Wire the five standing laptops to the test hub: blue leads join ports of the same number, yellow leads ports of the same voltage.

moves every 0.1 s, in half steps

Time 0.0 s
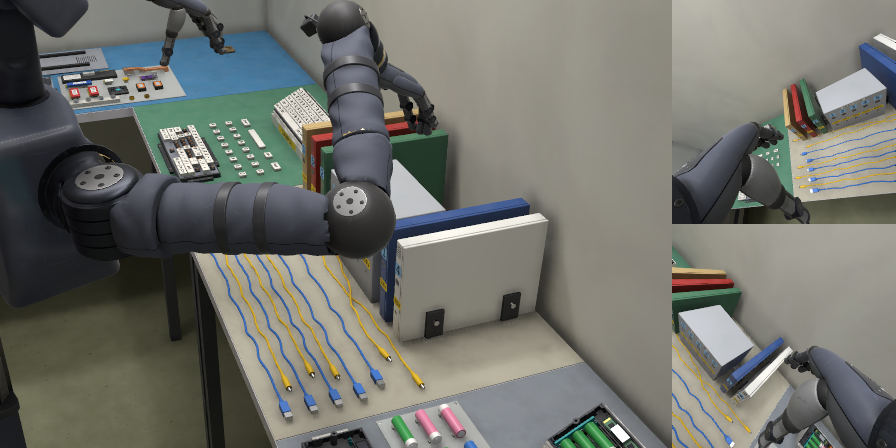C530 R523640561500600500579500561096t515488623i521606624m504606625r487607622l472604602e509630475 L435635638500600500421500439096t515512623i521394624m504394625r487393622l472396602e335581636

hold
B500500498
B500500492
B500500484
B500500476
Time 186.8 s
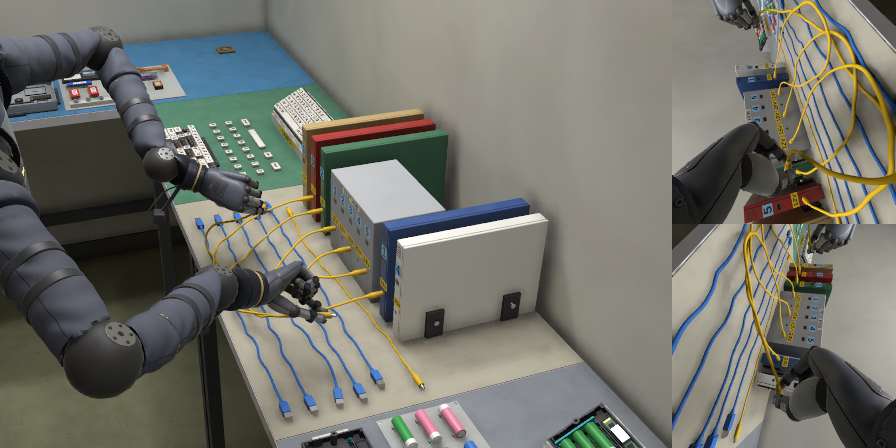C530 R497720551582558498507494600000t515535625i516556626m506545563r490543556l478541551e433669456 L464721640560558555430506571000t515464624i516443626m507455563r490457556l478458551e379650687

R543508528496462504500 L573506445501538506500e550486470
R548518529494462505500 L574518456501536506500e550496466
R553526529495462503500 L576526464501536506500
R555528526495468503500 L572530475501534506500
R554526522496474504500 L568528484501528506500
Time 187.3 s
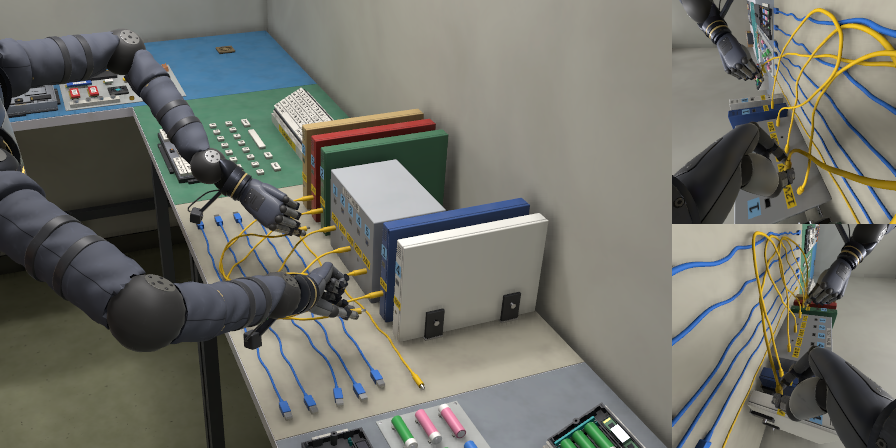C530 R510726560576561522473499596000t515535625i516556626m506545563r490543556l478541551e446657467 L485726628572561534457501590000t515464624i516443626m507455563r490457556l478458551e392649678

R548522521496482502500 L555524495502518504500
R539520516498490501500t501511497i502488496r500501499 L544522503
R528514511t500507498i501492497r499500500 L530514507500502500500t502491498i501509497
R517508507i501493498m500499502r500499502l501500502 L516508505t502494499i501506498r500500501
Rm500499503l501499502 L506502504m500501502r500501502l501501502
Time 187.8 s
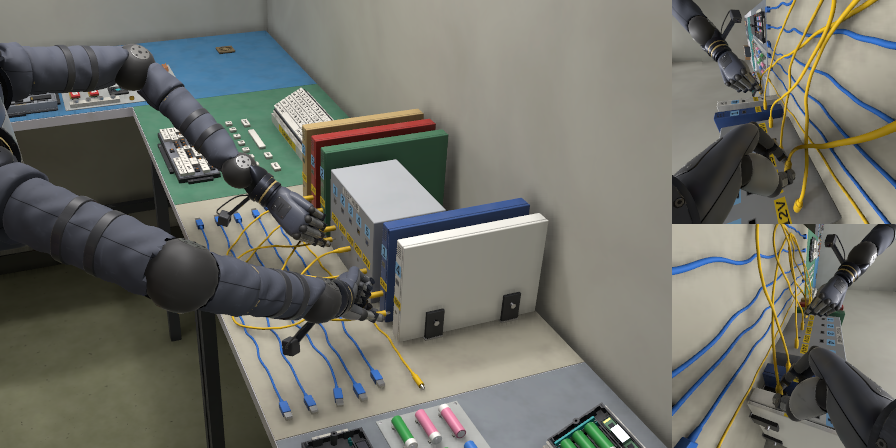C530 R521730564574562528464500593000t515535625i516556626m506545564r490543557l478541551e453654479 L496731628573562528465499594000t515464624i516443626m507455563r490457556l478458551e397655672

R500502500m500499503r500499503l501499503 L500502500499500498500i501505498m500501503r500501503
Ri501491497m500500502 L500500500m500501503l501501503
Lt501494498m500500502r500501502
hold
hold
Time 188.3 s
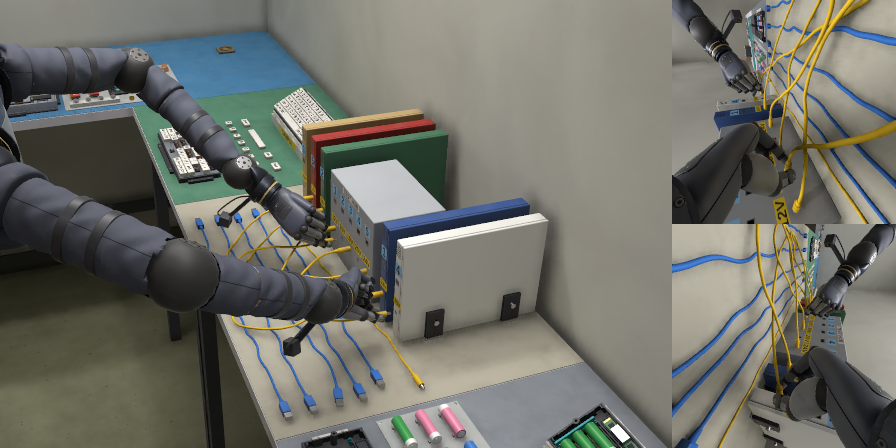C530 R521731564574562528465500594000t515535624i516557626m506544567r490542560l479540554e453654479 L497731628573562528465500594000t516464624i516443626m507456567r490458560l479460554e397656672

R505502502500494500500t500510497i502489496 L506498504499502503500t501491497i501509498
R513502503499486503500t500511497i502488496m500500499r500500498l500501499 L512496505t501490497m500500499r500499498l500499499
R515500504m500500498r500501498l500501498 L513496504499500503500m500500498l500499498
R511498504m500500497r500501497 L511500504i502510497m500500497r500499497
R506500504500498500500l500500498 L509500504500502500500m500499498l500500498
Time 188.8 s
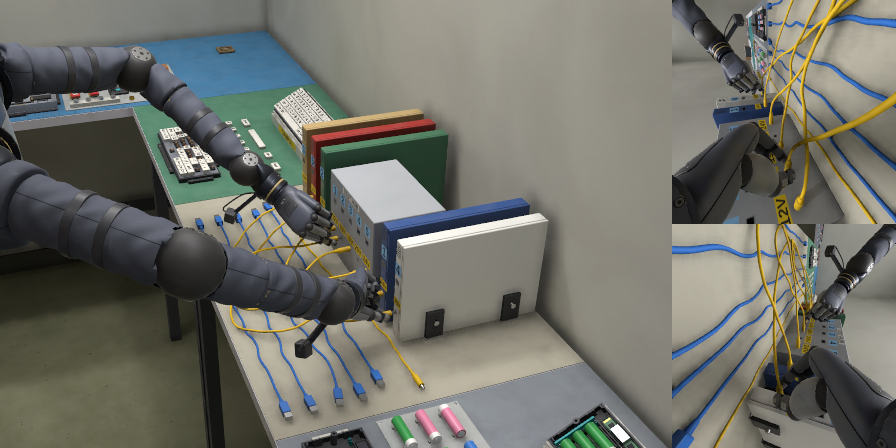C530 R523731565571563532459500591000t514536625i516557626m506544565r490542558l478541553e455652483 L499731629572564527466500594000t516464624i516443626m507456565r490458558l478459553e398655671

R510498502500496500500 L507500505500504500500m500499498
R513498503500494500500t500511497i502487496 L510498506500504500500
R515498504500494500500t501513496i503485495m500501499l500501499 L512500510500506500500
R512500505t500515495i503483494r500501499 Lt501488496i501511496r500499499
Rt500516494i503481493 Lt500486495i501513495l500499500
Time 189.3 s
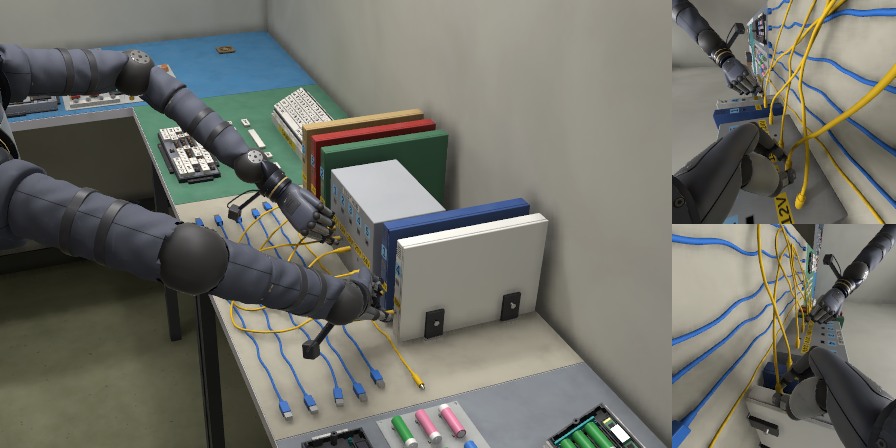C530 R524731565569563535455500589000t516536625i517557627m506545563r490543556l478542551e456652486 L500730630573564523470500595000t516464624i516443626m507455563r490457557l478459551e398657670

Rt499518493i503479492 Lt501485494i502515494
Rt500520493i504477491 Lt501483494i503517494
L505502506t501482493i503519493
R510500502499498498500t500522491i505474488 L506502508t501478491i504522490
R514500502499494498500t500525489i505471486 L510502511500504500500t502476489i505526488
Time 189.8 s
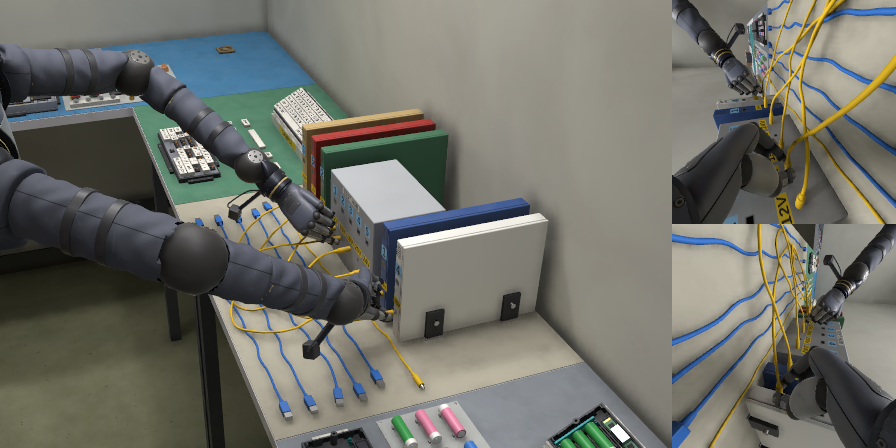C530 R524731565569563535454500589000t516537624i516557627m506545563r490543556l478542551e456652486 L500730630573564523470500595000t516463624i516443626m507455563r490457556l478458551e398657670

R520500504500490500500t500526489 L513504513500508500500t502475489
R522498504500490500500i505471486 L516504514500508500500
R524498508502494499500 L519504515501508497500
R527500509502494499500 L521504516501506497500
R526504507499494498500 L522504518500504500500
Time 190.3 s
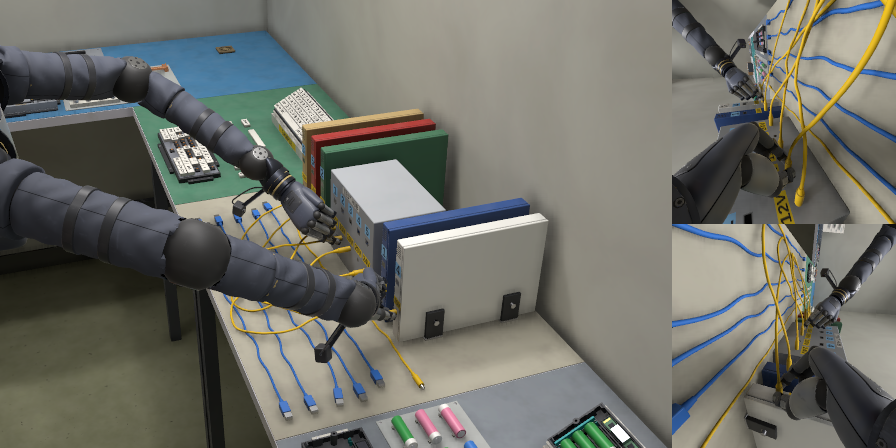C530 R526731565566563541447499585000t516538624i517557627m506545563r490543556l478542551e457653491 L502731631575563517478500598000t517462624i516443626m507455563r490457556l478458551e397661669

R525500505499496498500t502525489i505470486 L520502517500502500500
R526502507 L520502517
L521502516502500499500
Lt500477490i505528487
hold
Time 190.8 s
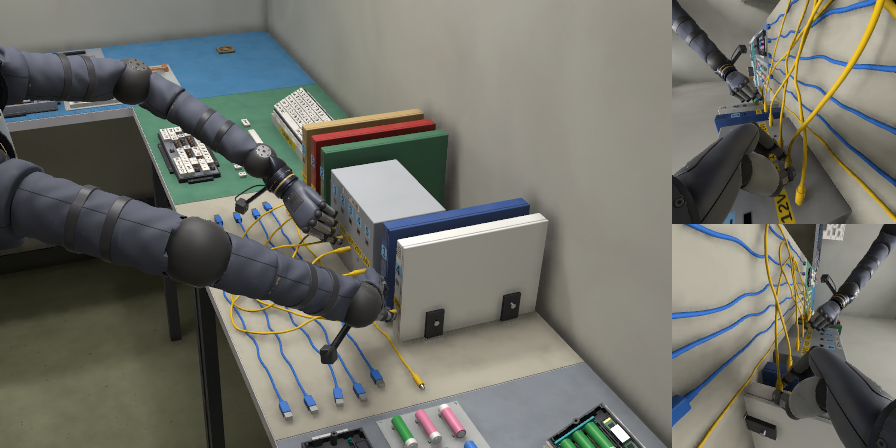C530 R527730565565563543445500583000t518540623i516558627m506545563r490543556l478542551e458654492 L502731631575564515481500598000t518461623i516442626m507455563r490457556l478458551e398661669

R522502509
Rt500517493i504476490 L519502515t499483493i504521491
R514502506t500506498i501491498 L513502512t499494498i501507498
R507500505t500499500i500501500 L507502505t500501500i500499500
R502502504t499498500i499502500 L501502502t500503500i500499500
R496500500t499496500i500503499 L496502497t500504500i500498499
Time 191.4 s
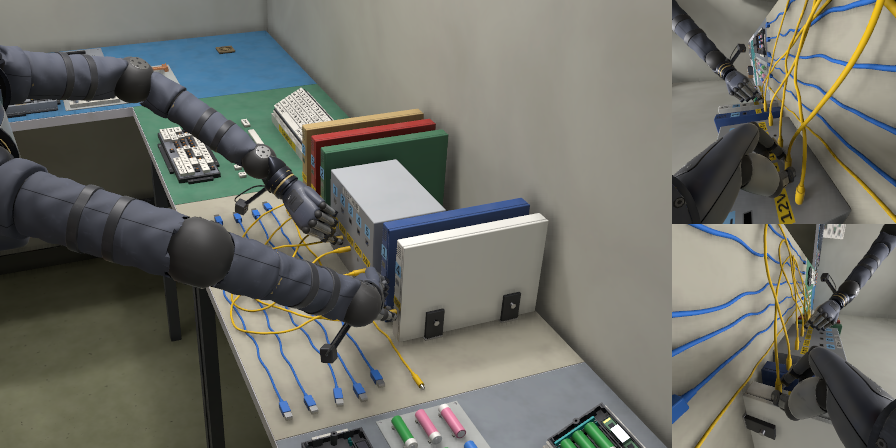C530 R527730566565563542445500584000t519537624i516559627m506545563r490543556l478542551e457653491 L502731631576564516480500598001t518463623i516440627m507455563r490457556l478458551e397661670

R492496497t499497500i499508500 L493498495t500504500i500497499
R488490495t498491500i499515499m500499505r500498503l501498503 L489490496t499507501i500493499m500502503r500502503l501502503
R482480491500502500500t497491500i498514498m500498507r500499503l501497505 L482478496500498500500t498505501i499495500m500501503r500501503l500501503
R476474488500506500500t497495500i499507498m500499507r500498507l500499503 L474470493500494500500t498504501i499498500m499501507r500502506l501502505
R468472485500516500500t498500500i500497498m500501504r500499503l500499505 L462472496500484500500m500500504r500501503l500501502
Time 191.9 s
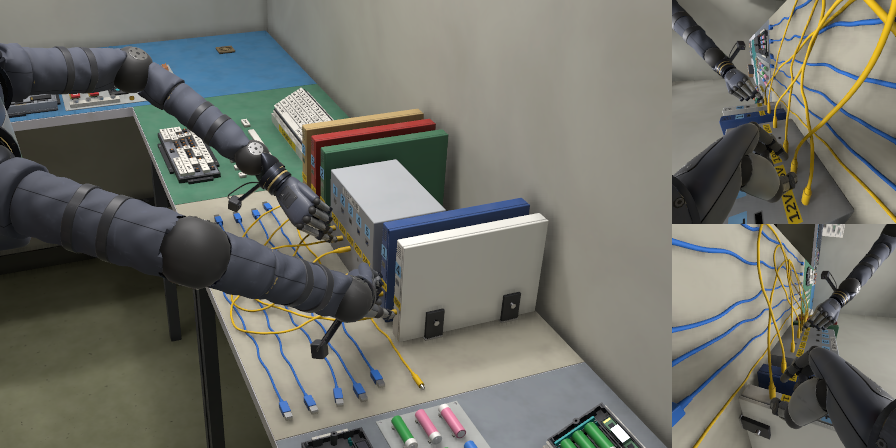C530 R523727564566563541447500585015t516527624i514572626m506544569r490542560l478540554e456649484 L498727630575563518478500597010t516470624i515434626m507456567r490458560l478459554e396655673

R462476481500524500500i501494499m500500502 L453476501498476501500t499501500m500500503l500500502
R457478481500530500500m500500502r500500502l501499504 L448478508498470501500m500500502r500500502l500500502
R456480479501534502500i500497500m500500502 L445480512500466500500e495444512
R465484479501536502500m500500502 L451486518500464500500m500500502
R478488482500536500500r500500502l500500501 L461490524500464500500m500500502r500500502l500500502
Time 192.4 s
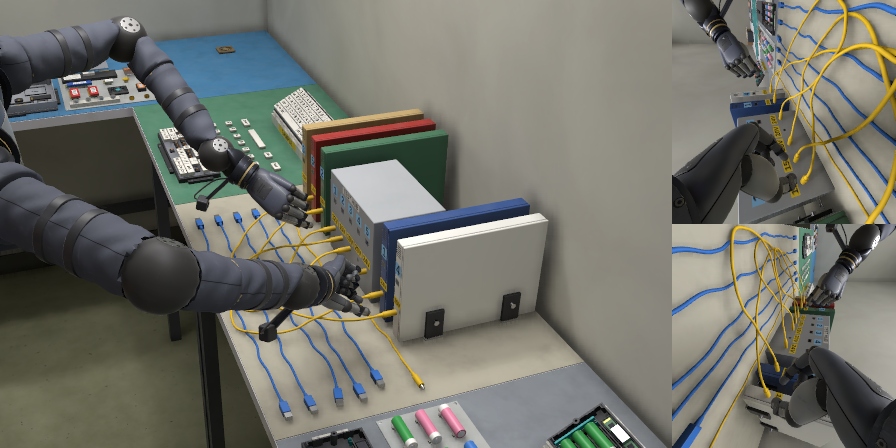C530 R513721557575563520474500597011t515529624i515565625m507544573r490541563l479539559e448648467 L484721633567564537451501587011t515471624i515434626m507457571r490459563l478460558e393641678

R490494485500536500500m500500502e483522479 L472494534501464502500m500500502e489496510
R503498487500538500500r500500502e483540488 L483498542501464502500m500500502r500500502l501500501
R509498491502538499500r500499501e487546497 L488500547500464500500m500500502r500501501
R510504488501536502500r500499501e496532506 L489500546500464500500r500501501l501501501e491514504
R512500492500536500500 L489500546500462500500e488524508
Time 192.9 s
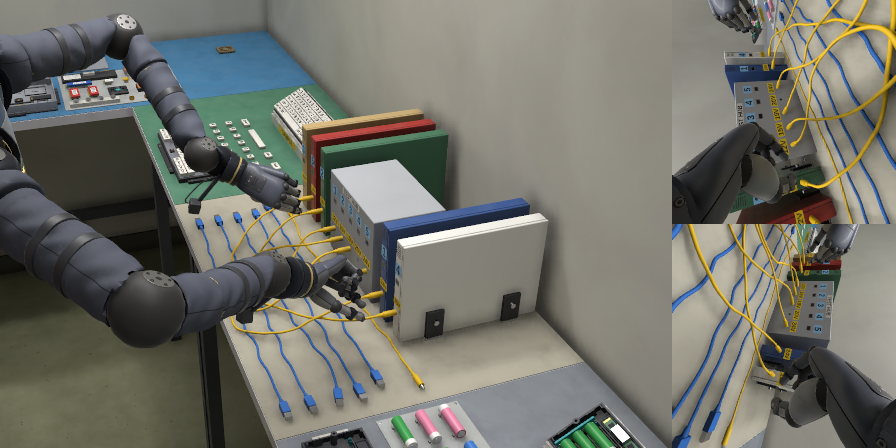C530 R513720553577564494509499600010t515529624i515565625m507544574r490540566l478539560e445658465 L478720645550564558424500565010t515471624i515434626m507457573r490460566l479460559e390642680

R511502490500536500500 L488502548500462500500
R512500492500536500500 L490500547500464500500
R513500491500538500500 L490500547500464500500
R513500489500538500500 L492500547500464500500
R513500489500536500500 L492500547500464500500
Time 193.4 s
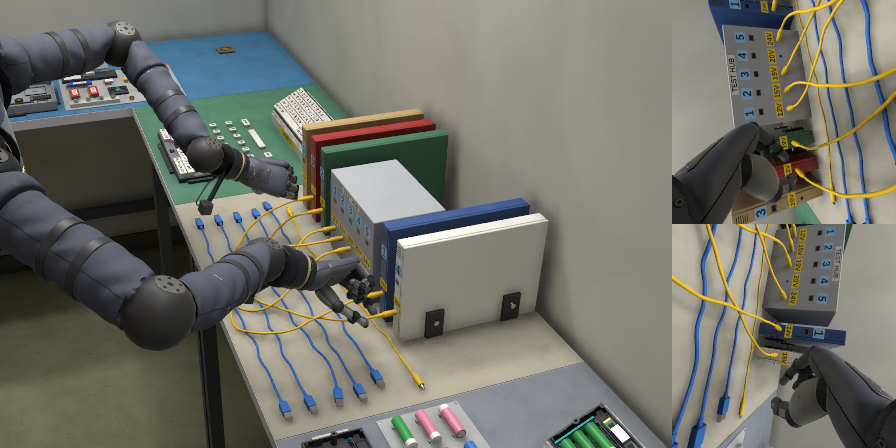C530 R516720549569564468543499590010t515529624i515565625m507544574r490540566l478539560e447663471 L475721659527565571406501535010t515471624i515435626m507457574r490460566l479461560e389645680

R513500489500536500500 L490500547498464501500e508500494
R513502489499536503500 L489500550500464500500
R515502490499536503500 L492500551501464502500
R515500490500536500500e516506541 L491502549501464502500
R513504489500536500500 L490502547500464500500
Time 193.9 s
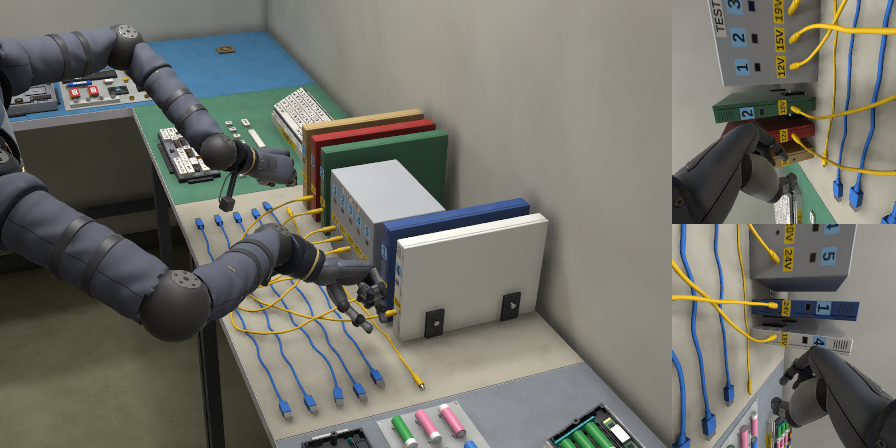C530 R520721545553565446571499570010t515529624i515565625m507544574r490540566l478539560e450667481 L471721673501565576400500501010t515471624i515435626m507457574r490460566l479461560e391647679

R512508487500538500500 L489508546500464500500
R507522487500538500500 L488522542500464500500
R504538489500536500500 L485538537500464500500e515522481
R499548489498534501500 L485546528500466500500
R497548490498530501500 L486548521500470500500
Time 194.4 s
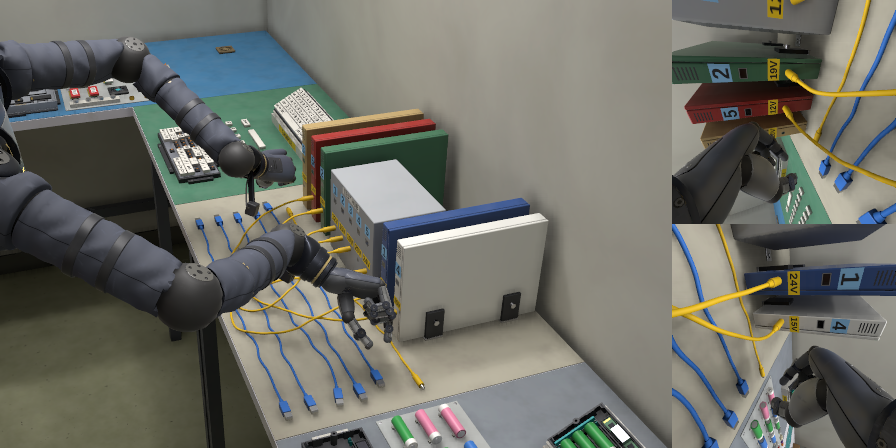C530 R520728541531565431591500541010t515529624i515565625m507544574r490540566l478539560e452673493 L466728684475565572405500468010t515471624i515435626m507457574r490460566l479461560e395653675

R496538493500522500500 L487540513500478500500
R497524495500514500500 L491524509500486500500
R498510496500506500500 L496510504
hold
hold
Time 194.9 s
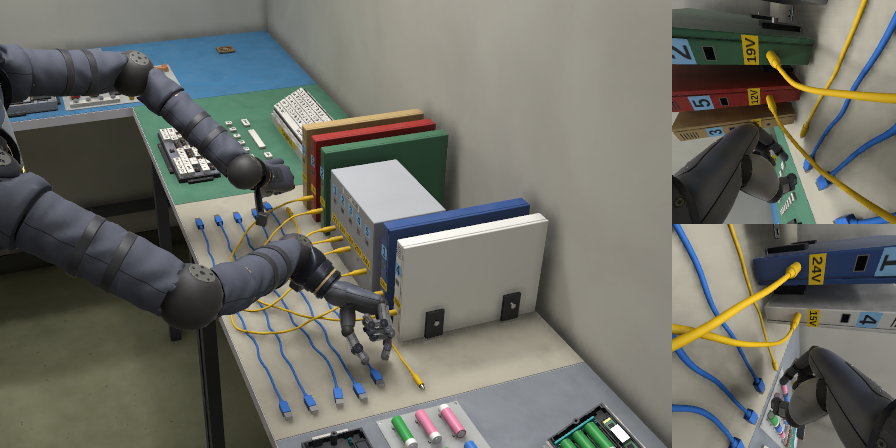C530 R520735540523565428595500530010t515529624i515565625m507544574r490540566l478539560e451676499 L464735686467566568410500457010t515471624i515435626m507457574r490460566l479461560e396658672

R500500500
L500500500
R500508500 L500506500
R502516499500498500500 L498514501500498500500
R503524501502494499500 L500524500
R503530501502494499500 L500530500
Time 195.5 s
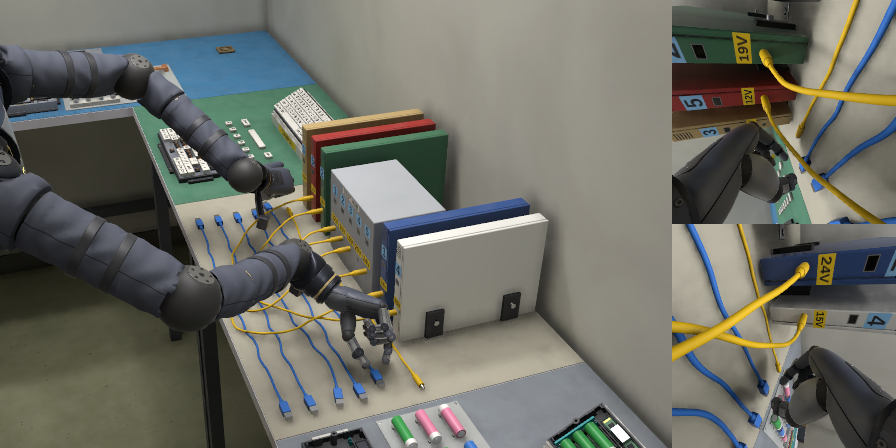C530 R520738540524566429595500532010t515529624i515565625m507544574r490540566l478539560e450678499 L464738686466566568410500456010t515471624i515435626m507457574r490460566l479461560e397660670

R502530499500496500500 L499530498
R500526500 L498524501
R500518500 L500518500
R498512501 L500512500
R500506500 L500508500
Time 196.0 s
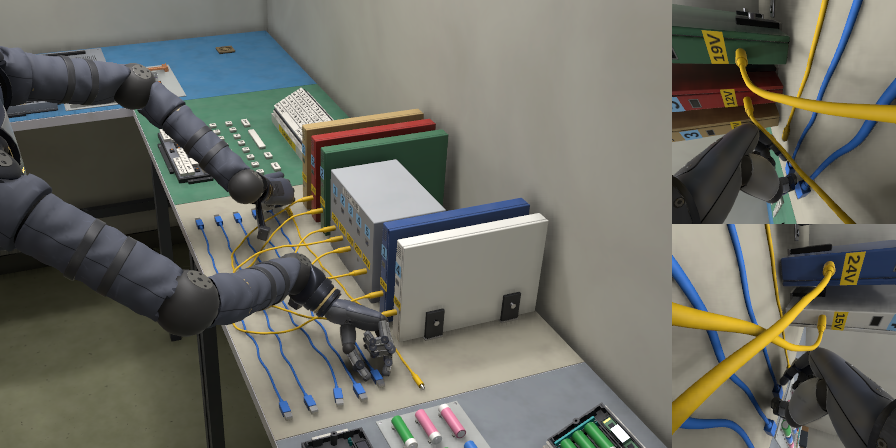C530 R520744540526566429594500534010t515529624i515565625m507544574r490540566l478539560e449680500 L464744686467566568410500456010t515471624i515435626m507457574r490460566l479461560e397664668

Rt500499500
hold
Rt500499501
Rt500503501i500496500 Lt500497500i501505500
R500504500i500495500 Lt500496500i501506500
Rt501505500i501495500 L500504500i501506500
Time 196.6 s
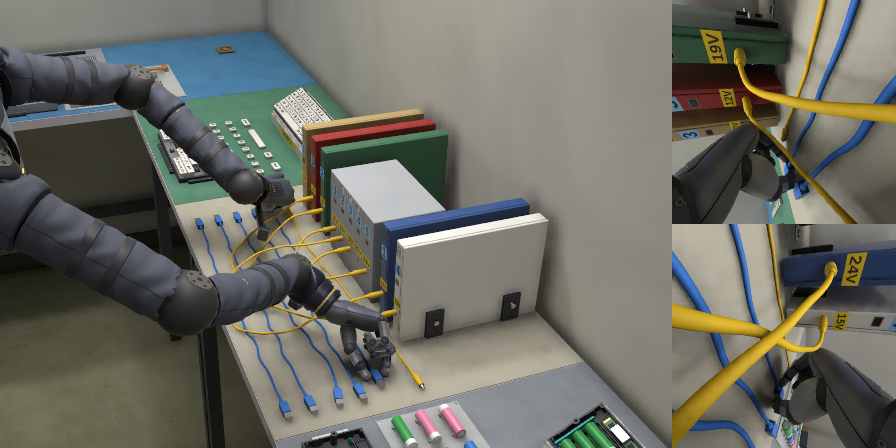C530 R520744540526566429594500534008t514531625i515563626m507544574r490540566l478539560e449680501 L464744686467566568410500456006t515468624i516438626m507457574r490460566l479461560e397664668

Rt501507500i501494500 Lt500496500i501507499
Ri501493500 Lt500496500i501507499
R499506498t501506499i501492499 Lt500499500i501507499
R499506498t501503499i501494499e502494499 Lt500495499i501508498l500500499
Rt501509497i502489496m500500499r500500499l501500499 L497504499501498502500t501489496i502514495m500500497r500500497l500500497
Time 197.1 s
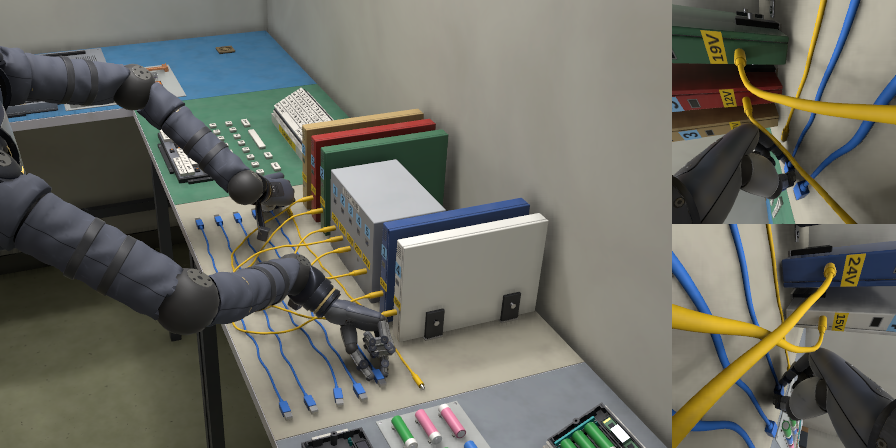C530 R520744540526565429594499534003t515535625i515561627m507544574r490540566l478539560e449680501 L464744686467566568410500456003t515467625i516441626m507457574r490460566l479461559e397664668

Rt502515495i503482494m500500497r500500497l501500497 Lt502483494i503518493l501500497
Rt502519493i504478491 Lm500500497r500500497
Rt502517494m500500497r500500497 Lt501483494i503518493m500500497r500500497l501499497
Rm500500497r500500497l501500497 Lm500500497r500500497
R499500498i504479492m500500497 L500498500m500500497r500500497
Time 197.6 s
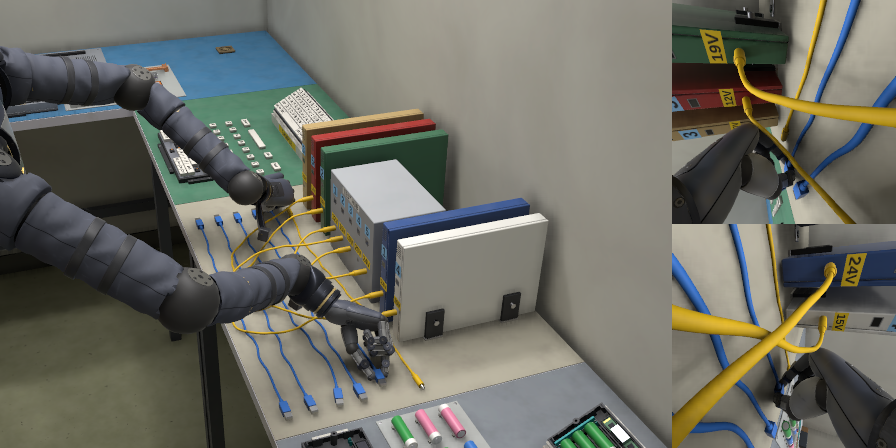C530 R521744540526565429594499534000t515537624i515560626m507544570r490540561l479539556e450680501 L464744686467566568410500456001t515465624i516442626m507456569r490460561l479460555e397664668

R496492497m500500497r500500497 L497490499t502483494m500500497r500500497l500500498
R491478496500498500500m500500497r500500497l500500498 L492478497500502500500e496476515
R484466495500496500500t501512496i501484494m500500497l500500498 L486466494500504500500t502488496i502513495m500500497r500499497l500500498e491470522
R464462487500492500500t501508498i500489497m500500497r500501498l500501498 L465462488500508500500t501493498i501509497m500500497l500499498e476468537
R444462481500486500500m500500497 L444464481500514500500
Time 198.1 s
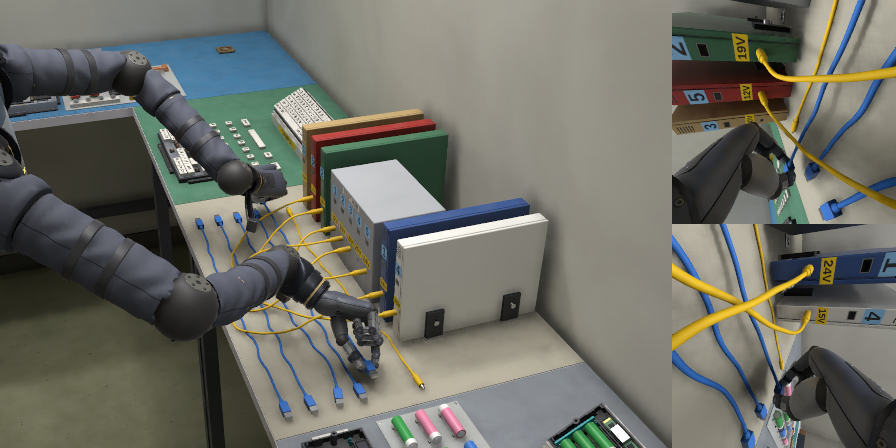C530 R515737538530566431592499539002t515535625i516560626m507544566r491540558l479540552e450677493 L458737684470566569408500460002t515466624i516442626m507456564r491459557l479460552e394658673

R424466473501480502500t502510497i502488496l500501499 L426466472500522500500t501491498m500499498r499499499
R411470471501476502500t502512496i502487495m500501498r499501499l500501499 L416468466500526500500t501489497i502511497l500499499
R401472467500472500500t502514496i502485495e470472410 L407470462500530500500t501487496i502513496r499498499e439470548
R396474467500468500500t501516494i502484494r499501499l500501499e467468411 L403472459498532501500t501486495i502515494e437470543
R397474469501468502500t502518494i503482494r500501499e461468419 L406474460498532501500t502484495i503517494e425486542
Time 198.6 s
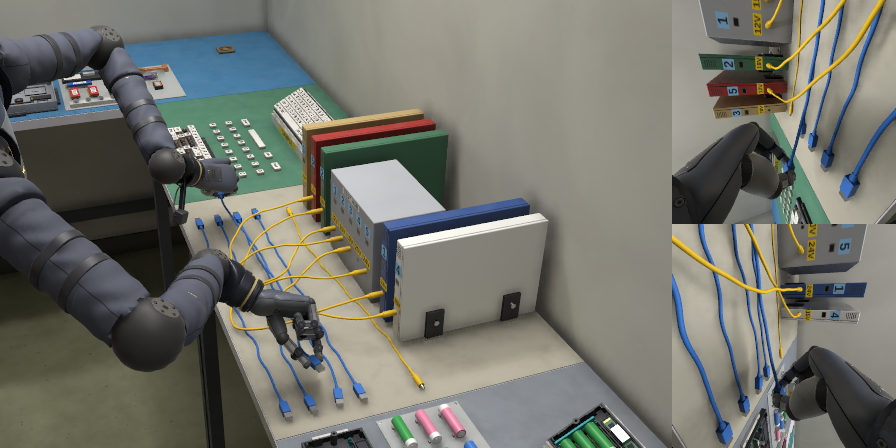C530 R490729530547566441579499562002t515536625i515559626m507545563r490541557l478541551e443671470 L435728674491567574401500487002t515466624i516442626m507455563r490457556l478458551e378650688

R402474475501470502500t502519493i504480492r500502499e461472428 L413474461499534503500t501483494i503518493e417500535
R420472502500470500500 L438474466501534502500e426500531
R443472533501468502500t501518494 L470474471500534500500e437498522
R471472566501468502500 L505472475498532501500e458490514
R490472588500468500500t502515495i500483494 L529472478498532501500e478480509
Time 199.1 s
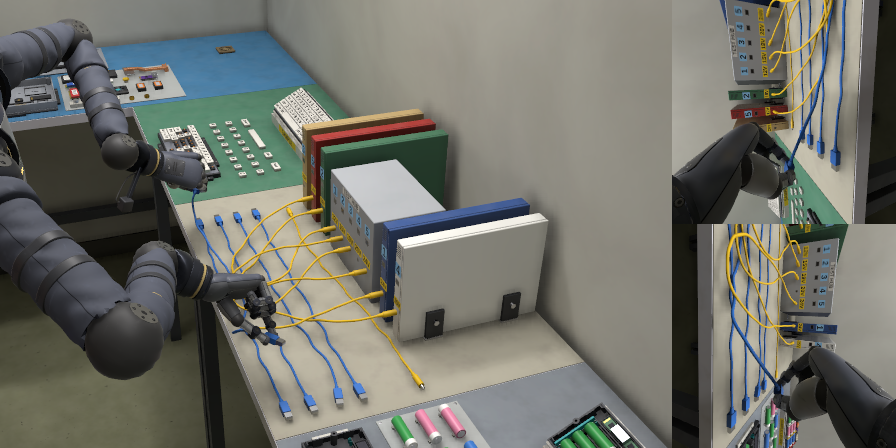C530 R474721539561567458557499582001t513536625i519558626m507545563r490543556l478541551e438666460 L427720665514567573402500519002t515465624i516442626m507455563r490457556l478458551e360649695

R498472599500468500500t504511497i499489496m500500499 L542472481500534500500t502486496i503516494
R497470602501468502500t505509498i499490497 L542470481499534498500t501491497i502511496
R497468600501470502500t504509497i500490497m500499500e537496555 L540468482497534499500t501492498i502510497
R496468598501470502500t503511497e535492556 L538470483498532501500t501490497i502511496
R496470598503468501500t501511497m500500501e530492556 L540470482498532501500t501487496i502513495
